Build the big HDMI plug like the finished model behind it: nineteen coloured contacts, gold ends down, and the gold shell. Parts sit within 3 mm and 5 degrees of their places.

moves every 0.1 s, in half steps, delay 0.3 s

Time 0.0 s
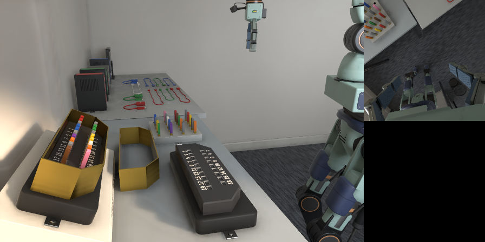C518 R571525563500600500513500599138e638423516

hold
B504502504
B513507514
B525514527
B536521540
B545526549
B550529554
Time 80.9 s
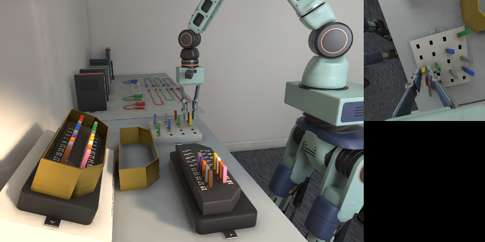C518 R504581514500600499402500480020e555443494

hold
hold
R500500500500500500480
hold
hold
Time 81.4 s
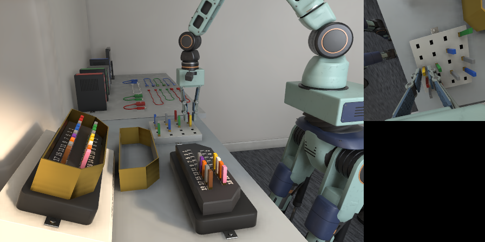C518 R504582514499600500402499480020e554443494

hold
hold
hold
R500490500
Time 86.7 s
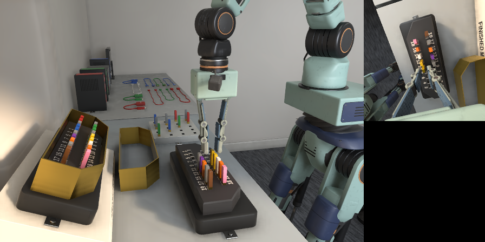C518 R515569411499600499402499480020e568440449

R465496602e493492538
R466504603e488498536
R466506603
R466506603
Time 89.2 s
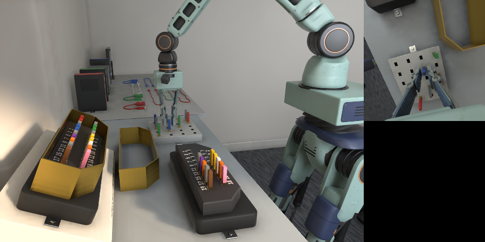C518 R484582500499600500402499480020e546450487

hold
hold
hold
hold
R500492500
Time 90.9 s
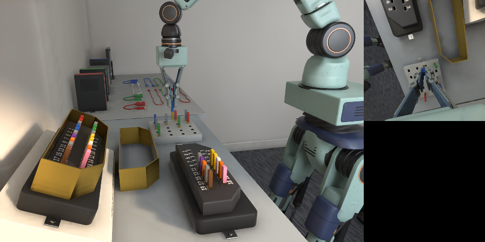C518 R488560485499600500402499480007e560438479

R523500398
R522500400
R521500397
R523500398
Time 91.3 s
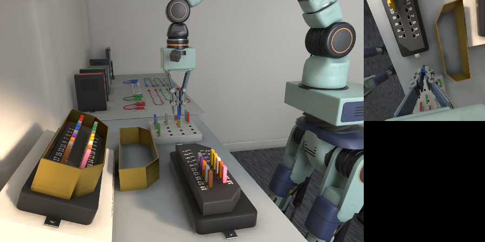C518 R494560460499600500402499480007e564436469

R523500398498500499500
R522502400
R521506402
R518514417
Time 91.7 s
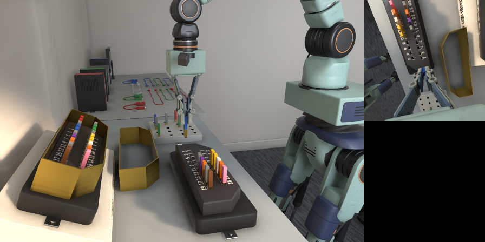C518 R500560437499600500402499480007e566437461

R511522443
R507526467
R502522488
R501512498
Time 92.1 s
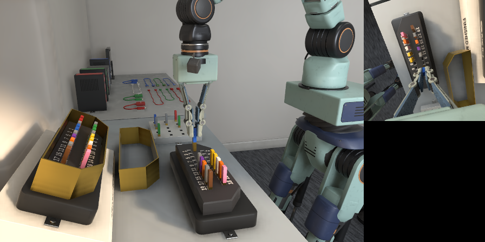C518 R504561418499600499402499480007e566439452

hold
R500500500
hold
hold
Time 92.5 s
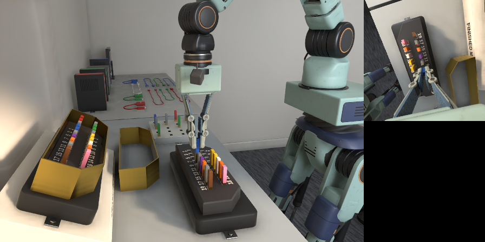C518 R505566412499600499402499480007e564442449

R500506500
R500514500
R500528500
R500536500
R498530499e493514485
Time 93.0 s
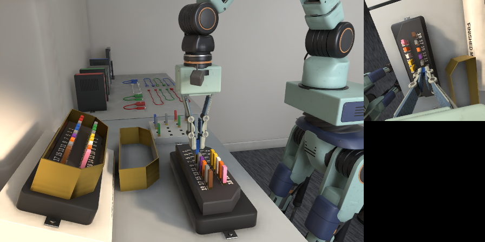C518 R505567412499600499402499480007e564442449

R498516499500500500513e498508487
R498508499e499504496
R500504500
hold
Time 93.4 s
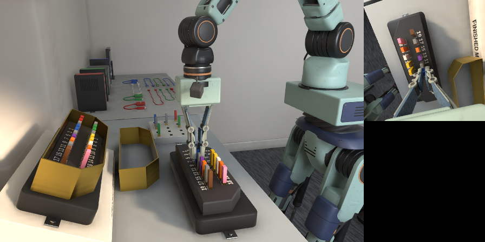C518 R506573412500600499402500480007e562445447

hold
hold
hold
hold
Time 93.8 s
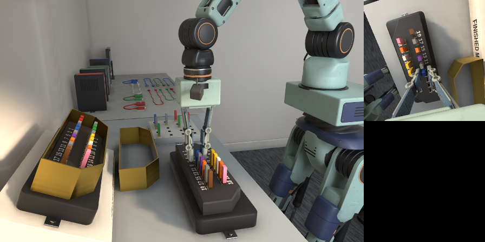C518 R505574412499600499402499480020e562445447

R500478500
R499454502
R494434517
R487428538
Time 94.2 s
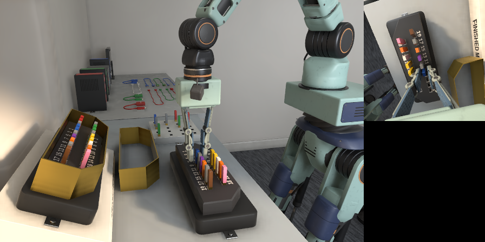C518 R506574412499600499402499480020e562445447

R478446564
R470474585
R467494596
R467504601
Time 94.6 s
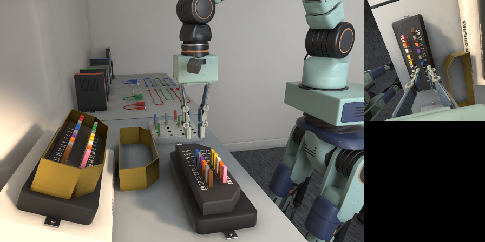C518 R503559418499600499402499480020e566439452

R467506601
R466506598502500501500
R466506598
R468506599
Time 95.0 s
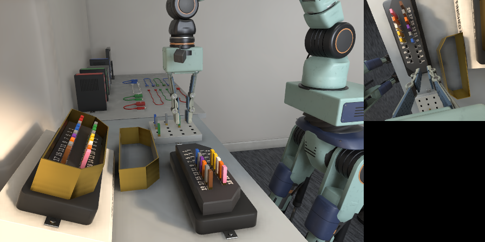C518 R497558436499600499402499480020e565437461

R468504599
R466504598e477512530
R466506598
R466508598
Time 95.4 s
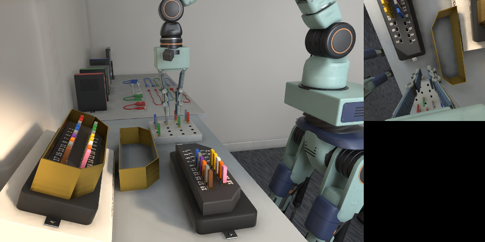C518 R488559461499600499402499480020e560438470

R468506599
R468506599
R466512598
R468524593
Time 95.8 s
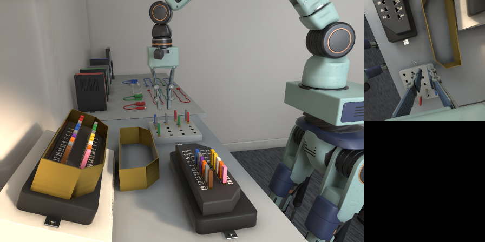C518 R481561483500600499402499480020e555442477

R475546572
R484562545
R493566521
R498558506
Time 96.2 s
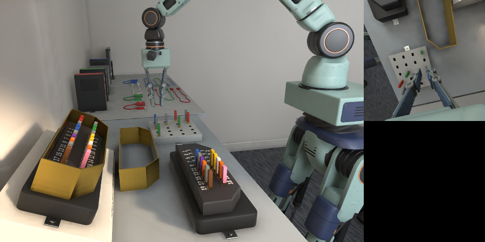C518 R473565503500600499402499480020e548448487

R501546498
R501538498e486518493
R501522498
hold
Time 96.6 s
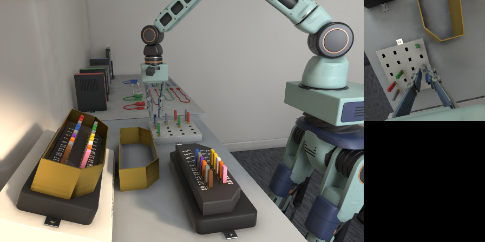C518 R472578508500600500402499480020e542456492

hold
hold
hold
R500500500500500500480
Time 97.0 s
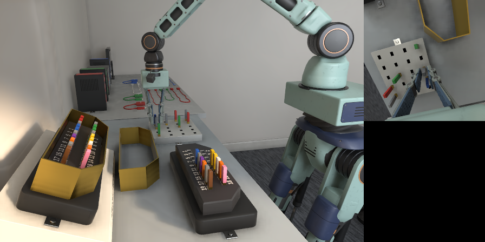C518 R472582507499600500402499480020e540459491

hold
hold
hold
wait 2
R499492502
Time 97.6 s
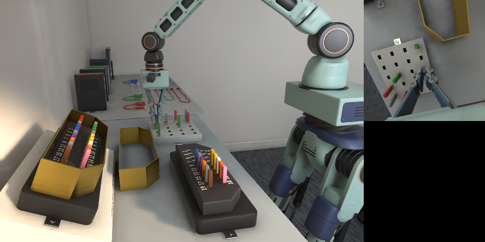C518 R472582507499600500402499480008e540458491

R499476502
R500456500
R500440500
R504430489
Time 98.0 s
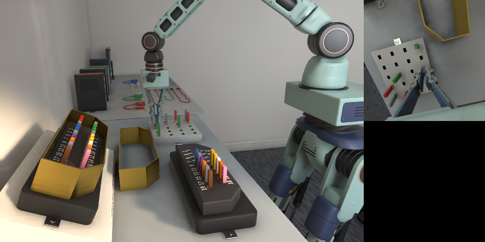C518 R472581507499600500402499480007e540458491

R513424469
R526438443
R536462419
R540486410
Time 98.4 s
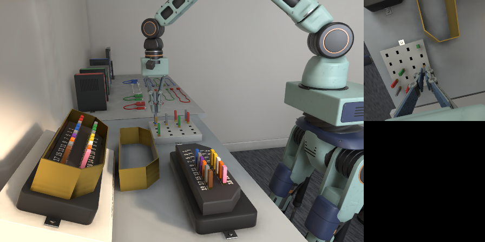C518 R472569507499600500402499480007e545452490

R541496406
R541500406
R542500404
R541500406
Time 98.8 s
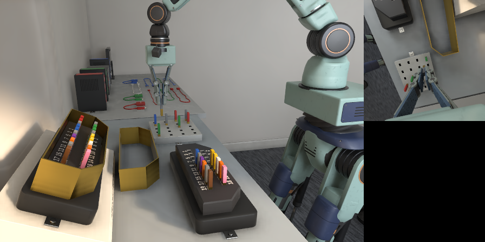C518 R478560493498600500402498480007e554443482

R543500407
R541500406e525488460
R541500406e523490459
R541500406e523492464
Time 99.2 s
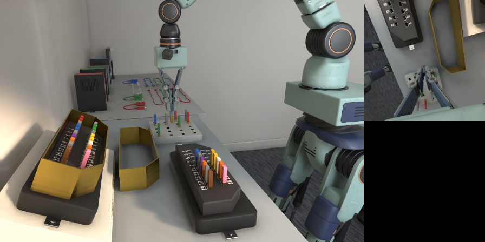C518 R489560470499600500402499480007e560438474

R542500409
R542500404
R541500406
R542502409
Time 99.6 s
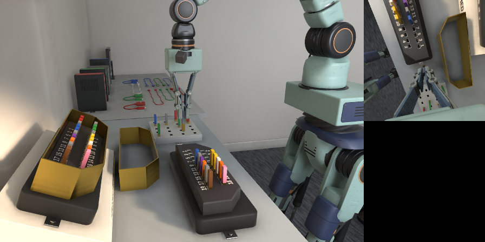C518 R498560450499600500402499480007e566435466

R542506409
R533514423
R522524448
R511526474
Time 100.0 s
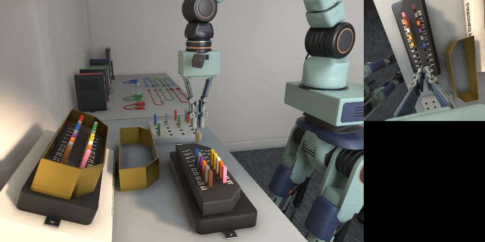C518 R508560429499600500402499480007e570435458

R503520491
R501512498
hold
hold
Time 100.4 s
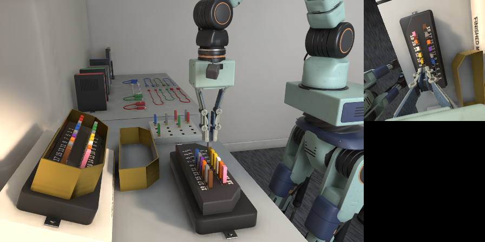C518 R514564417499600500402499480007e570437453

R500500500
hold
R500504500
R500510500
R500520500
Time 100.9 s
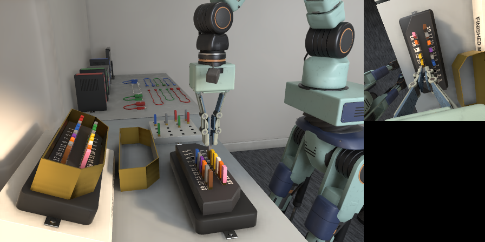C518 R514566417499600499402499480007e569437452

R500532500
R500532500
R500522500
R500512500500500500513
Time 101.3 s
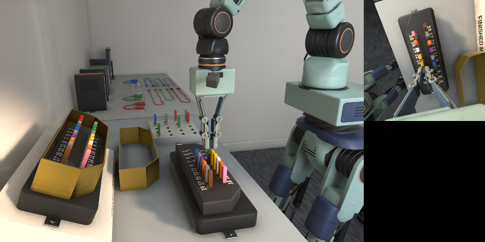C518 R514569417499600499402499480007e568438451

hold
hold
hold
hold
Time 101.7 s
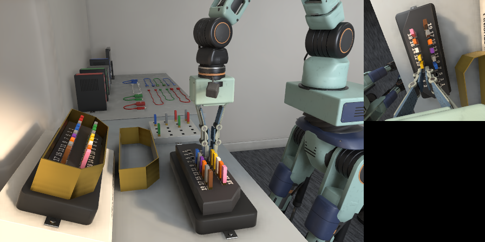C518 R514574417499600499402499480011e566441450

hold
R500476500
R499452502
R491432520
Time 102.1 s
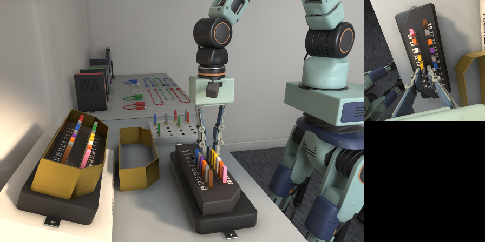C518 R514574417499600499402499480020e566441450

R480428544
R469450570
R462478591e499490534
R458498602e487498531
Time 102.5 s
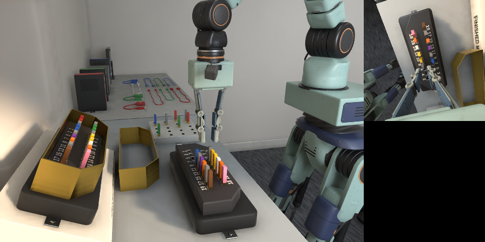C518 R512562420499600499402499480020e570437454

R458504602e482502534
R458506602e478506533
R456504601
R456504601
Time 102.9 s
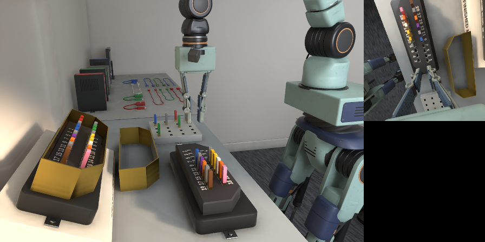C518 R504558439499600499402499480020e570434462

R456506603
R457506599
R459506600
R458506602
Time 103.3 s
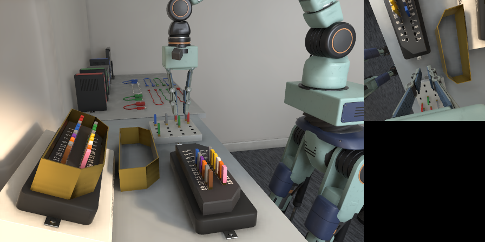C518 R495559459500600499402499480020e565436470

R458506604
R456506603
R456506601
R456510601e463534538
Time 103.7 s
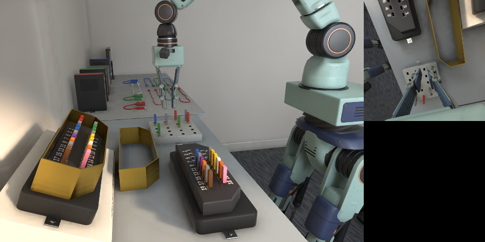C518 R486560481500600499402500480020e558440478

R460520598e462540537
R467542577
R476562557
R486568529
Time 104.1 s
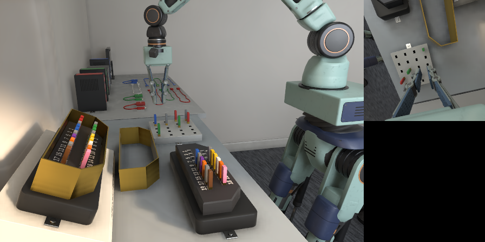C518 R474562507500600499402500480020e549447488

R495562507
R501550498
R502540501
R500524500
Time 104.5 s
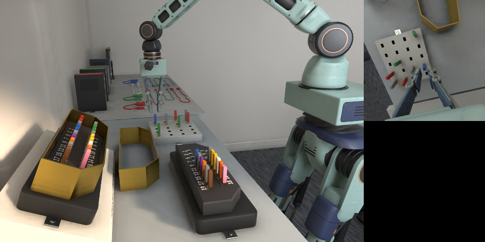C518 R470575517500600499402500480020e541457495

hold
hold
hold
hold
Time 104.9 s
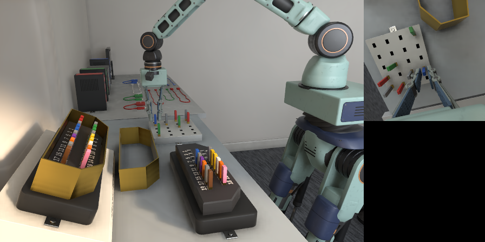C518 R470582517500600500402499480020e538461496

hold
R502500501
hold
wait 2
R500500500500500500480
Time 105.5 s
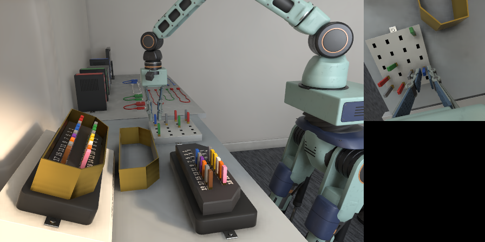C518 R470582517499600500402499480020e539461496

hold
hold
hold
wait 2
R500490500
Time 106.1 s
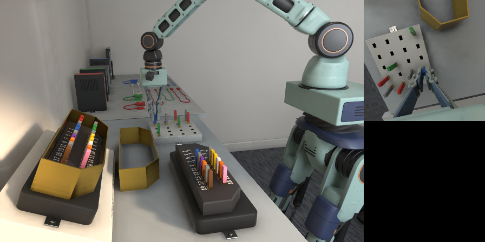C518 R470582517499600500402499480008e539461496

R500474500
R500454500
R500438500
R505428487
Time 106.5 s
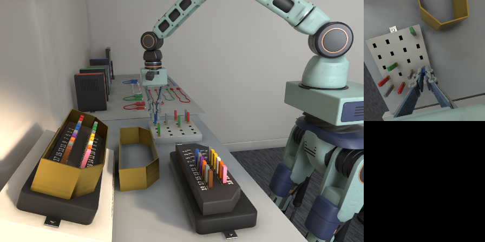C518 R470581517499600500402499480007e539461496

R513424462
R521440433
R529466411
R532488403e528468448
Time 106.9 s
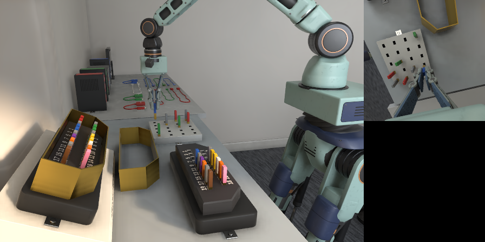C518 R470569516499600500402499480007e544454494

R533496399
R534500397
R535500400
R533500399
